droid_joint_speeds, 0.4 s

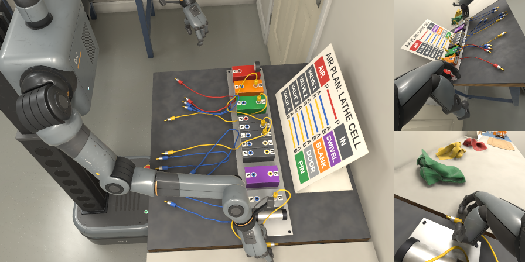R joints 18 13 8 69 -17 -66 100, 626 -449 12, 42 17 -89, 1 -98 -18, 11, tips 17 27 107, 26 66 109, 6 44 75, -13 40 67. L joints 29 104 -57 120 122 -29 -53, 440 354 124, 1 1 -100, -57 82 0, 39, tips 17 -8 116, 27 -84 117, 6 -44 75, -13 -40 66. Torso joints 723. Base. Camera 451 -737 1137, -2 54 -84, 100 -4 -5

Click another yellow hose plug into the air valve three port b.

[0.00, -0.01, 0.00, -0.07, -0.02, 0.06, 0.05, 0.88, 0.000, 0.000, 0.000, 0.000, 0.000, 0.000, 0.000, 0.000, 0.000, 0.000, 0.000, 0.000, 0.00, 0.00, 0.00, 0.00, 0.00, 0.00, 0.00, 0.58, 0.000, 0.000, 0.000, 0.000, 0.000, 0.000, 0.000, 0.000, 0.000, 0.000, 0.000, 0.000, 0.000, 0.000, 0.000, 0.000]
